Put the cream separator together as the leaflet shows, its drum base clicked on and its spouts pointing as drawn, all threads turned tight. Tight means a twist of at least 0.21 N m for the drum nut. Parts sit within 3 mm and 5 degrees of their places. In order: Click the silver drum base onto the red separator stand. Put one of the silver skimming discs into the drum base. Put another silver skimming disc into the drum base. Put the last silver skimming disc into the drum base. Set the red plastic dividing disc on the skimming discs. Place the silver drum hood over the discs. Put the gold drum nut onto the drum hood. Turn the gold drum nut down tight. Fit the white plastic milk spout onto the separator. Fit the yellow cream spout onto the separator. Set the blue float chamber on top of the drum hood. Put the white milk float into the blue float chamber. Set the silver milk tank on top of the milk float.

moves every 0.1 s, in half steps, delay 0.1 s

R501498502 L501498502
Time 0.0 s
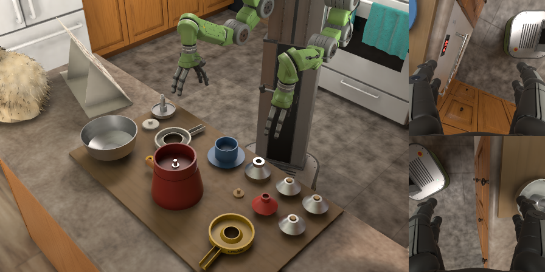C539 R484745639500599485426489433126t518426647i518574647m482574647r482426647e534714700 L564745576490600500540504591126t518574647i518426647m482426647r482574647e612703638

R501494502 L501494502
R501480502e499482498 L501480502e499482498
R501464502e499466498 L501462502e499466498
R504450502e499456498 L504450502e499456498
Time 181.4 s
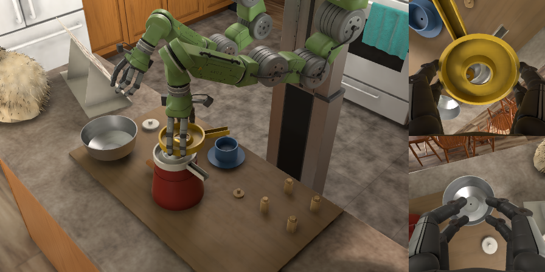C539 R428702570443577470453500588030t519477647i518522647m482523647r482477647e515697627 L480698502500600501496501400122t519573645i518434648m482434648r482571646e543663536

L477522533500442500500
L485532522500454500500
L496536511500474500500
L502528504
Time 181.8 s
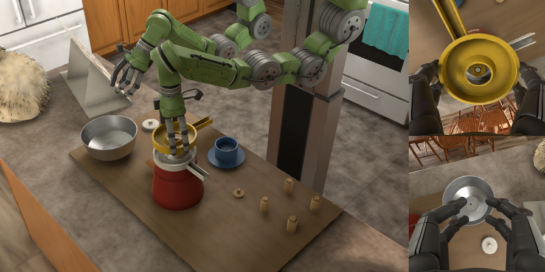C539 R428702570443577470453500588030t519477647i518522647m482523647r482477647e515697627 L475705507501600500530500405122t519573645i518434648m482434648r482571646e540669539

L504520500
L505512498
L504506500t499495502
hold
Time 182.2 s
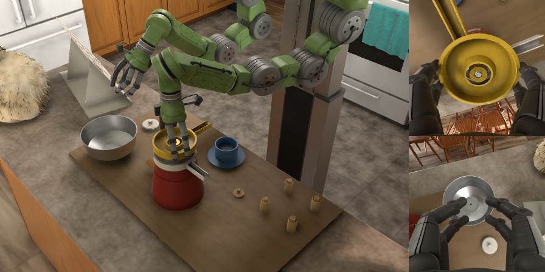C539 R428702570443577470453500588030t519477647i518522647m482523647r482477647e515697627 L476708507500600500530500405122t519573645i518434648m482434648r482571646e541673539

hold
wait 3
L505496498
Lt500495502r500477505
hold
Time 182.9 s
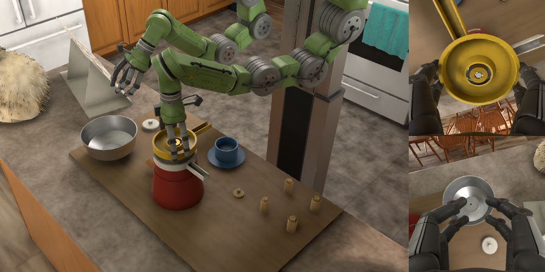C539 R428702570443577470453500588030t519477647i518522647m482523647r482477647e515697627 L476708507500600500530500405123t518573646i518434648m482434648r482571646e541673539

hold
L502500504502498501500
L502502504
L502504504
Re497502498 L502504504503500499500e500496500
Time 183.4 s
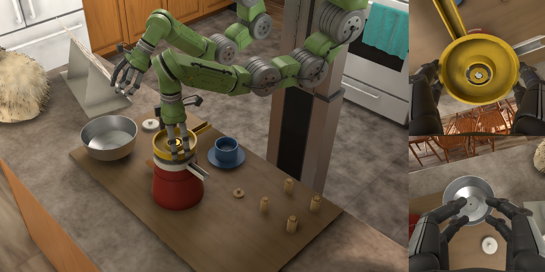C539 R428702570443577470453500588030t519477647i518522647m482523647r482477647e515697627 L476709507500600501531501405123t518573646i518434648m482434648r482571646e541673539

L503506502e499496497
L504506500e499502497
L504506500e500504500
L504504500e502498501
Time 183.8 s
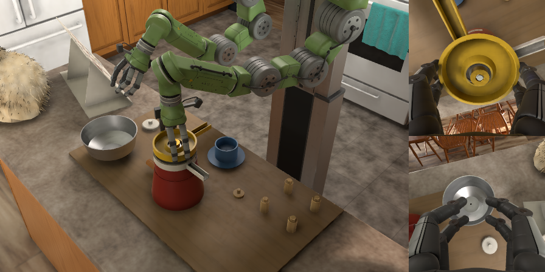C539 R428702570443577470453500588030t519477647i518522647m482523647r482477647e515697627 L476711508500600502531502405123t518573646i518434648m482434648r482571646e541673539

Re500498500 L503506502e502498501
Re498502499 L503506502e502500501
L504506500
L503504499t500496501i500513502m500511502r500483504
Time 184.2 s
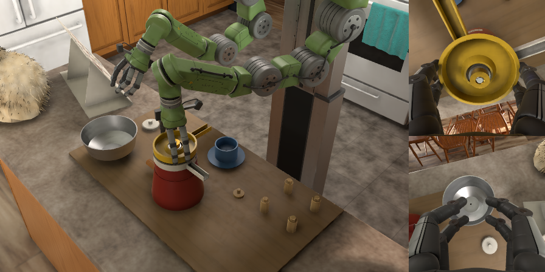C539 R428702570443577470453500588030t519477647i518522647m482523647r482477647e515697627 L476712508500600502531502405123t518573646i518434648m482434648r482571646e542673539

Lt500499500i500504501m500504501r500494502
L503502502t500501500i500499500m500499500r500501500
Li500499500m500499500r500501500
Lt500502500i500498500m500498500r500502500
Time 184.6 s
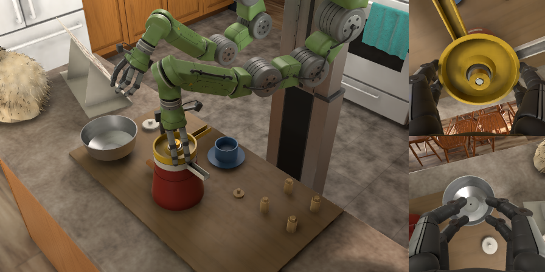C539 R428702570443577470453500588030t519477647i518522647m482523647r482477647e515697627 L476713508500600502531502405125t518574645i518433647m482433648r482573646e542674539

Lt500502500m500498500r500502500
Lt500505498i500493498m500494498r500505498
Lt500508496i500488495m500489495r500508496
Lt500506496m500489495r500506496
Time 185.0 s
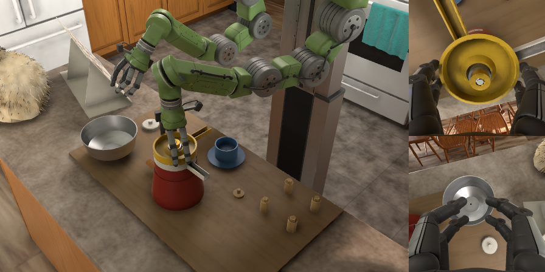C539 R428702570443577470453500588030t519477647i518522647m482523647r482477647e515697627 L476713508500600502531502405126t518578645i518428647m482429647r482577645e542674539

Lt500503498i500492497
Li500496498m500495498
Lr500501500
hold
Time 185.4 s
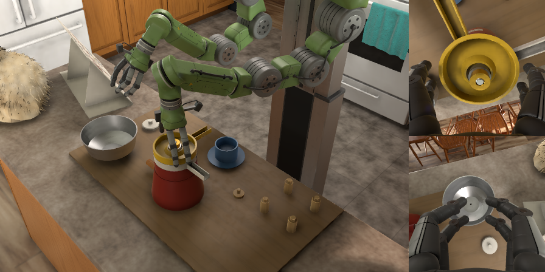C539 R428702570443577470453500588030t519477647i518522647m482523647r482477647e515697627 L476713508500600502531502405126t518583642i518418642m482418642r482582642e542674539

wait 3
L504490500
L504478500499502502500
L505464503498514503500
L511458509499532506500t500496502i500502501m500505502r500496502
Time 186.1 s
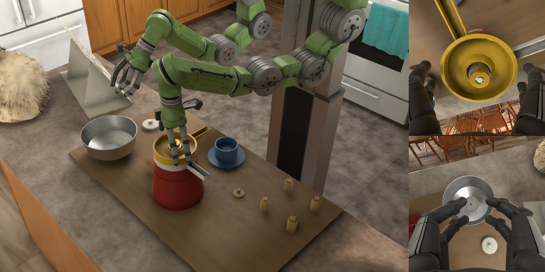C539 R428702570443577470453500588030t519477647i518522647m482523647r482477647e515697627 L476710507500600502529502404126t518583642i518418642m482418642r482582642e542671539

L528458520496558511500t500490505i500507505m500511505r500491505
L544464532492580514500t500487505i500511505m500514504r500487505
L556480543488590516500t500490503i500511504r500488503
L564496550487594515500t500494501i500513502m500510501r500489501
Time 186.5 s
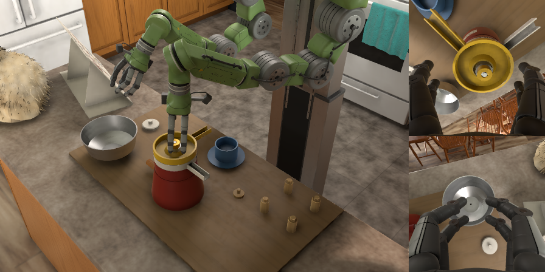C539 R427702570443577470453500588030t519477647i518522647m482523647r482477647e515697627 L481702513490600499481497402126t518572646i518426646m482429647r482573646e554672545

L564508550483596513500i500512500m500511500r500489500
Re498498499 L562516549479596513500t500498500i500511500m500511500r500489500e580548541
L560524548477596512500t500495500i500510500m500504500r500491500
L558530547473594510500t500490500i500504500m500504500r500496500
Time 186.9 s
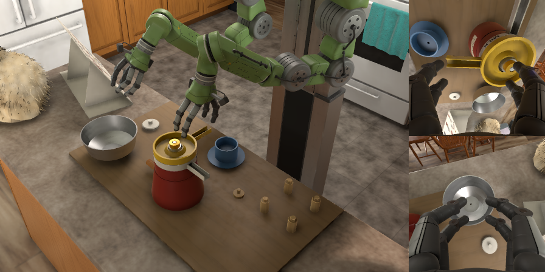C539 R428702570443577470453500588030t519477647i518522647m482523647r482477647e515697627 L495704523477597496423479440111t518567647i518440647m482442647r482559647e572682555

L558532547471592511500t500490500i500504500m500503500r500497500
L558536547468592512500t500498500m500503500r500497500
L557540546465592510500t500499500i500510500m500510500r500489500
L553542544461590508500t500499500i500501500m500501500r500499500
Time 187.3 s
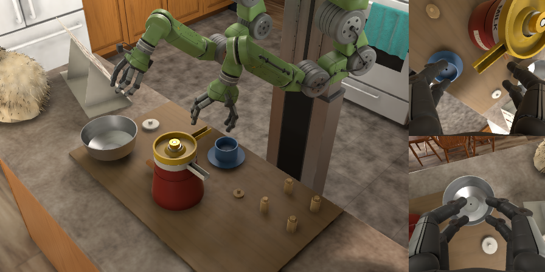C539 R428702570443577470453500588030t519477647i518522647m482523647r482477647e515697627 L506711533465593494407465510098t518559647i518445647m482445647r482555647e592693565

L551546543458588509500t500497500i500503500m500503500r500498500
L546550540457586508500t500497500i500496500m500496500r500505500
L542554535455582507500
L535556531455576507500
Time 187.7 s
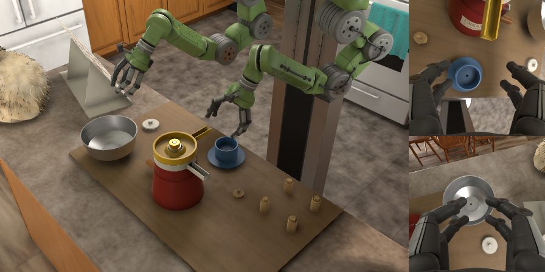C539 R428702570443577470453500588030t519477647i518522647m482523647r482477647e515697627 L515720541455589491433473569092t518556647i518448647m482448647r482552647e608698571

L526552524459566507500
L516544516467552506500
L507534508482528504500
L501524503
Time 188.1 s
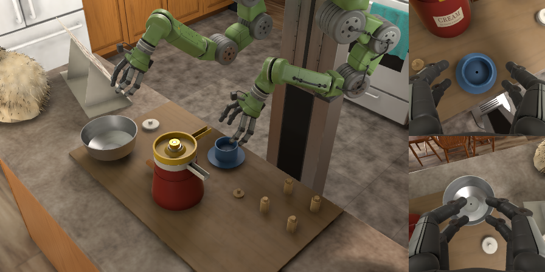C539 R428702570443577470453500588030t519477647i518522647m482523647r482477647e515697626 L521732547446583489479499598093t518555647i518446647m482445647r482554647e626702576

L499512502500500500500
L500504500500500500500
hold
hold
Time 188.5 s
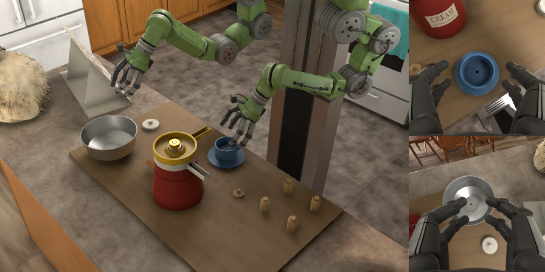C539 R428702570443577470453500588030t519477647i518522647m482523647r482477647e515697626 L520735547445583490480499598093t518555647i518446647m482445647r482554647e626702576

hold
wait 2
L501500503
hold
hold
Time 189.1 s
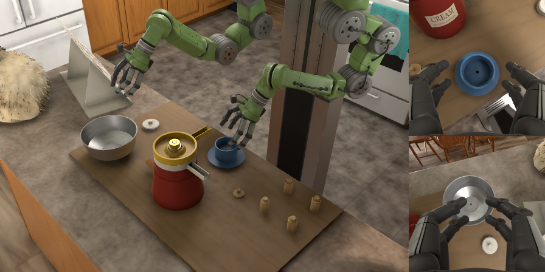C539 R428702570443577470453500588030t519477647i518522647m482523647r482477647e515697626 L520735547445583490480499598093t518555647i518446647m482445647r482554647e626702576

hold
Re500498500 L498516499e497514498
L494534499498500499500
L491542500
L491542500
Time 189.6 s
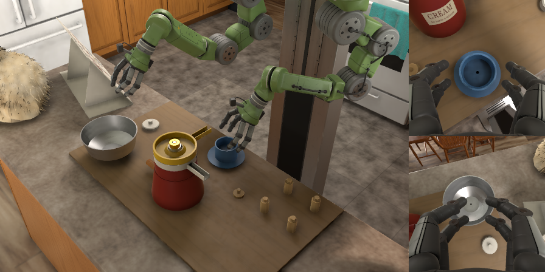C539 R428702570443577470453500588030t519477647i518522647m482523647r482477647e515696627 L520739547446583489480500598093t518555647i518446647m482445647r482554647e625705576

L494540499
L497532501499500502500t500496500i500501500m500502500r500498500
L500520500t500490500i500507500m500507500r500493500
L502512501t500487500i500510500m500511500r500489500
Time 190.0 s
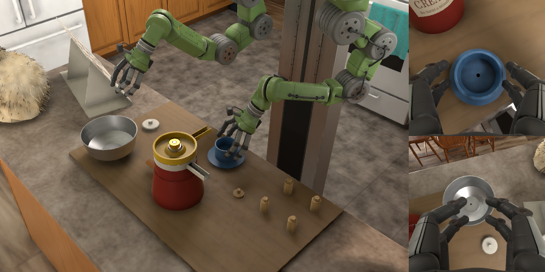C539 R428702570443577470453500588030t519477647i518522647m482523647r482477647e515696627 L518748546446583489480500598091t518553647i518446647m482446647r482554647e625707576

Li500510500m500511500r500489500
Lt500505500i500499500m500500499r500500499
Lt500503500i500504500m500504500r500496500
Lt500497499i500510499m500511499r500490499
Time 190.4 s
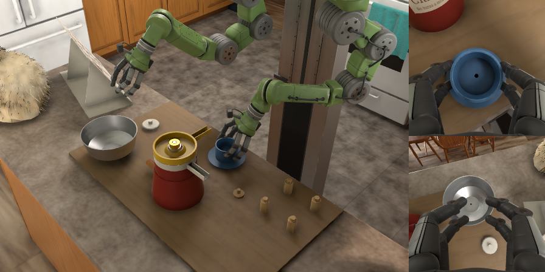C539 R428702570443577470453500588030t519477647i518522647m482523647r482477647e515696627 L518749546445583489480500598077t518547647i518454647m482454647r482545647e625707576

Lt500487498i500520497m500519498r500481498
Li500517498m500518498
R505500503 Lt500491499r500482498
R512506511500504500500 L503490502
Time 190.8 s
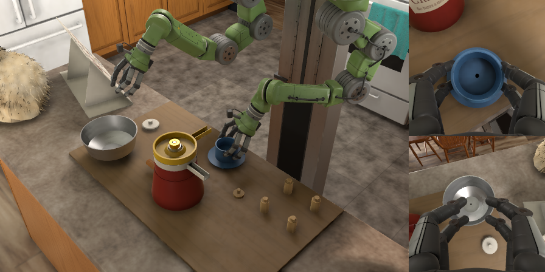C539 R428702570443577470453500588030t519477647i518522647m482523647r482477647e515697627 L518749546445583489480500598069t518543646i518459646m482458646r482543646e625707576

R522514522500510500500 L503476502e497502498
R532522529500518500500 L502458501
R539532536501522498500 L502444501
R546542545499526497500 L502428501
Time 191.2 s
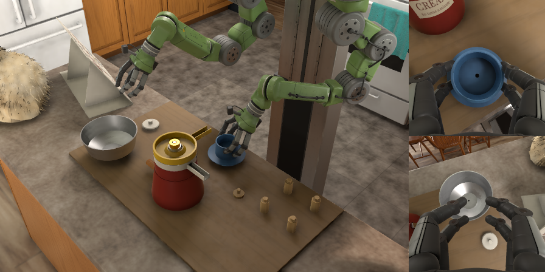C539 R432705574441577474460500592030t519477647i518522647m482523647r482477647e520699629 L518744546445583489480500598069t519543646i518459646m482458646r482543646e624707575

R548552550500530496500 L502414501
R546558549502530497500 L501404503
R541564546502530497500 L499400502
R532568541501530498500 L500400500
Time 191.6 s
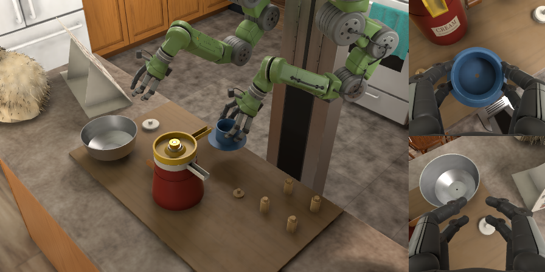C539 R442716585439578487480501598030t519477647i518522647m482523647r482477647e531704637 L518726546445583489480500598069t519543646i518459646m482458646r482543646e620703574

R524570534501528498500 L500400500
R515564522502524497500 L494402494500496500500
R506556515502520497500 L485406487500490500500
R500542509501514498500 L467420470500484500500
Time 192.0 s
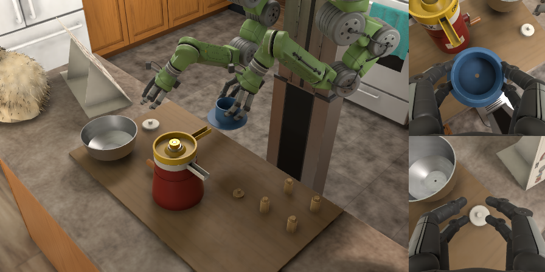C539 R447731593439579500501500600030t519477647i518522647m482523647r482477647e537708643 L517704546445583488479500598069t519543646i518459646m482458646r482543646e612696572

R498528503 L449436453500482500500
R498514499500502500500 L437452441500482500500
R500504500 L433468436500482500500
R502500501 L432478434500482500500
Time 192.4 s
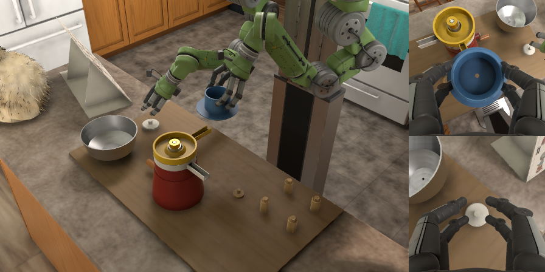C539 R447738594440580505508500600030t519477647i518522647m482523647r482477647e537710643 L507690536448583481467500594069t519543646i518459646m482458646r482543646e591693565

L432486434497480501500
L432494434497480501500
L432504434499482502500
L434514437498482503500
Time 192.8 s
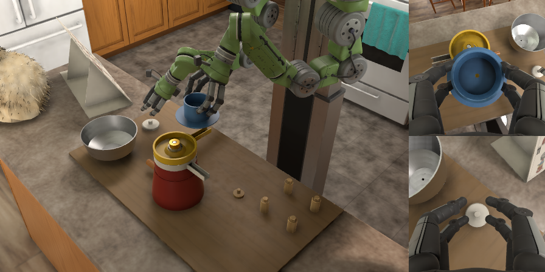C539 R447738594440580505508500600030t519477647i518522647m482523647r482477647e537710643 L492687521452584474454501589069t519543646i518459646m482458646r482543646e574687558

L440522443498484503500
L456528456499488502500
L472532473499492502500
L487530486
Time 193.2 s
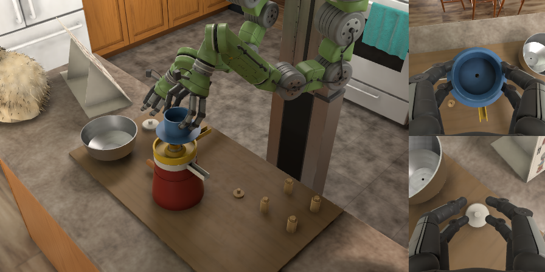C539 R446738594440580505508500600030t519477647i518522647m482523647r482477647e537710643 L479691508455584469443501583069t519543646i518459646m482458646r482543646e563686552

L498524496
hold
L503504502499500502500
hold
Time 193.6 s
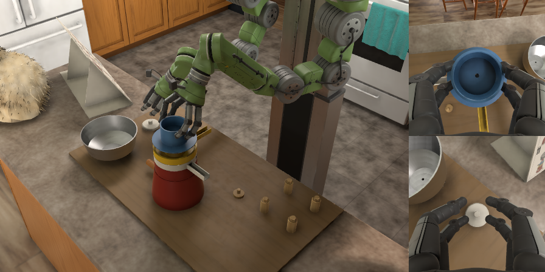C539 R447738594440580505508500600030t519477647i518522647m482523647r482477647e537710643 L477695506455583467442501582069t519543646i518459646m482458646r482543646e562689551

hold
L501506503501500498500
L500512504504500498500
L500514504
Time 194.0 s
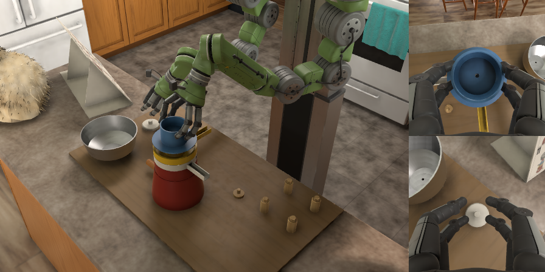C539 R446738594440580505508500600030t519477647i518522647m482523647r482477647e537710643 L477697506455583467442501581069t519543646i518459646m482458646r482543646e562689552

L502514504501500498500
L502512504
L502510501
L503508499
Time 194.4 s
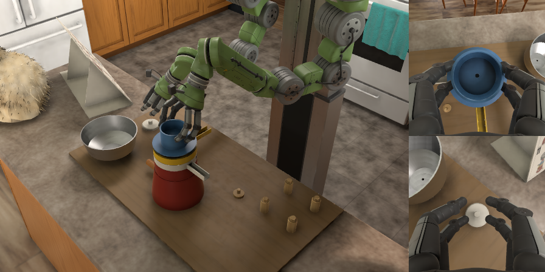C539 R446738594440580505508500600030t519477647i518522647m482523647r482477647e537710643 L476700507457584469442500581069t519543646i518459646m482458646r482543646e562690552

L504508500
L503508502
L502504501
hold
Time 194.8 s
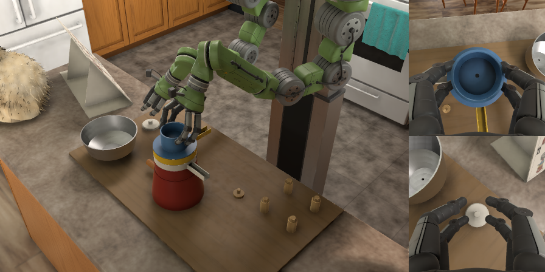C539 R446738594440580505508500600030t519477647i518522647m482523647r482477647e537710643 L476702507457585469442500581069t519543646i518459646m482458646r482543646e563691552

L503500499
L501500498
Lt500494500i500511499m500512499r500487499
Lt500498500i500504500m500504500r500495500
Lt500501500i500499500m500499500r500501500
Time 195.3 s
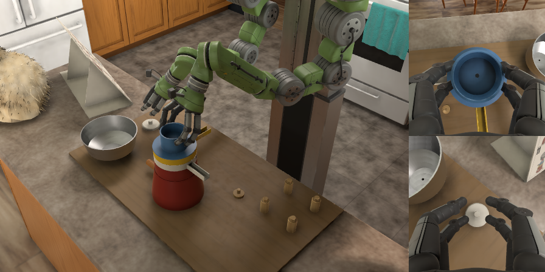C539 R447738594440580505508500600030t519477647i518522647m482523647r482477647e537710643 L476702507456584469442500581070t519544646i518458647m482457646r482544646e563691552

L503502499t500501500i500499500m500499500r500501500
Lt500502500i500498500m500498500r500502500
Lt500502500i500498500m500498500r500502500
Lt500505500i500493500m500494500r500505500
L502498501t500510500i500488500m500489500r500511500
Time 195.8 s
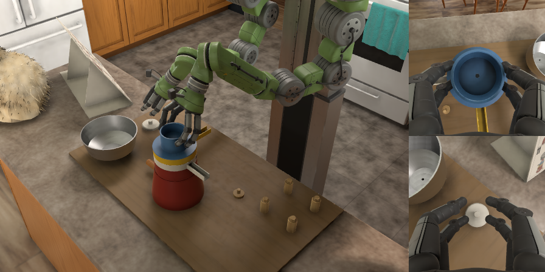C539 R446738594440580505508500600030t519477647i518522647m482523647r482477647e537710643 L476703507457584469442500581076t519547646i518455647m482454646r482547646e563692552

Lm500490500r500509500
Lm500493500
hold
hold
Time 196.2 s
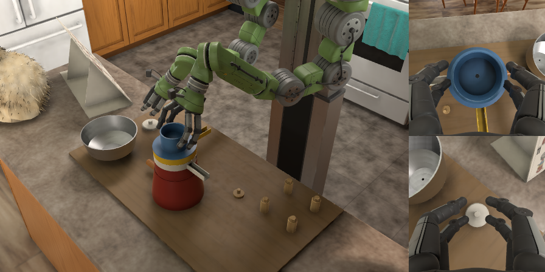C539 R446738594440580505508500600030t519477647i518522647m482523647r482477647e537710643 L476703507457584469442500581095t519556646i518445647m482445647r482556646e563692552

hold
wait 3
R497514501 L503486502
R493528501 L503470502
R490536501 L502452501
